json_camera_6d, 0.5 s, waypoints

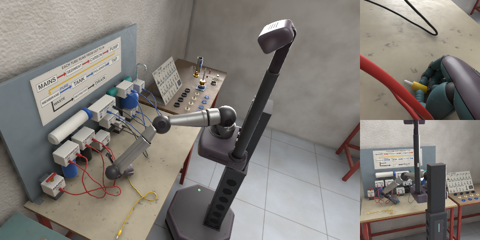R -348 310 1424, -41 42 81, 78 -30 55, 0, tips 18 36 105, 19 57 106, 7 43 72, -10 40 63, -21 39 57. Base. Camera 1161, 14 -78 -62
{"arm": {"position": [-0.348, 0.310, 1.424], "rotation": [-0.473, -0.857, 0.206, 0.780, -0.298, 0.550], "gripper": 0.000, "thumb": [0.018, 0.036, 0.105], "index": [0.019, 0.057, 0.106], "middle": [0.007, 0.043, 0.072], "ring": [-0.010, 0.040, 0.063], "little": [-0.021, 0.039, 0.057]}, "base": [0.000, 0.000, 0.000]}

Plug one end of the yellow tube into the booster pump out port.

{"arm": {"position": [-0.348, 0.311, 1.424], "rotation": [-0.476, -0.855, 0.204, 0.778, -0.302, 0.551], "gripper": 0.000, "thumb": [0.022, 0.065, 0.082], "index": [0.026, 0.029, 0.083], "middle": [0.007, 0.043, 0.067], "ring": [-0.010, 0.040, 0.059], "little": [-0.020, 0.040, 0.054]}, "base": [0.000, 0.000, 0.000]}
